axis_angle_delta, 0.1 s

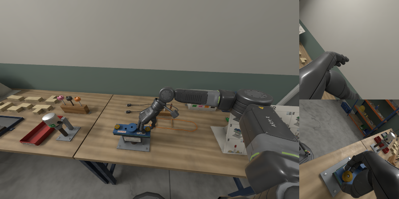R 394 -98 973, 0 0 -100, -13 99 -1, 32, tips 14 24 124, 24 71 126, 6 70 125, -10 40 66, -22 39 59. L 332 184 1447, 71 -70 -8, -70 -68 -19, 96, tips 15 12 123, 21 -106 124, 4 -106 125, -13 -107 122, -28 -104 102. Base. Head -15 38. Camera 81 -22 1437, 75 -20 -63, -26 -97 0

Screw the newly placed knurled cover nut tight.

right position: 0.0 0.1 0.0; rotation: 0.00 0.00 1.00 25.5; gripper: 3.1; thumb: 0.0 0.0 0.0; index: 0.0 0.0 0.0; middle: 0.0 0.0 0.0; ring: 0.0 0.0 0.0; little: 0.1 -0.1 0.1
left position: 0.0 0.0 0.0
base: 0.0 0.0 0.0
